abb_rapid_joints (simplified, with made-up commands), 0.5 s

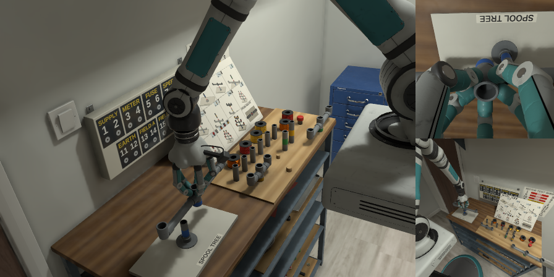R joints -19 32 115 0 33 -19, 509 155 177, -1 -1 -100, 78 62 -1, 21, tips 0 -17 146, 18 -5 147, 12 15 147, -11 15 146, -16 -5 146. Torso joints 861. Base. Camera 12 757 767, 51 -70 -50, -84 -54 -10
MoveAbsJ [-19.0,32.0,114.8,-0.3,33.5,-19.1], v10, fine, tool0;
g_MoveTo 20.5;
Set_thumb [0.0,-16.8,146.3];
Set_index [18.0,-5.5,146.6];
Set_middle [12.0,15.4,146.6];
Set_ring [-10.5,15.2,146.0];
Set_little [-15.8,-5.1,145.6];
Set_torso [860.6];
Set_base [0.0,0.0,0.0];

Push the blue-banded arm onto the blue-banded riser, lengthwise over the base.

MoveAbsJ [-22.7,35.3,108.1,0.3,36.7,-15.9], v100, fine, tool0;
g_MoveTo 5.9;
Set_thumb [0.0,2.1,135.4];
Set_index [-8.9,2.7,128.7];
Set_middle [-5.4,-7.2,128.5];
Set_ring [7.0,-4.0,129.1];
Set_little [7.8,2.6,129.8];
Set_base [0.0,0.1,0.0];
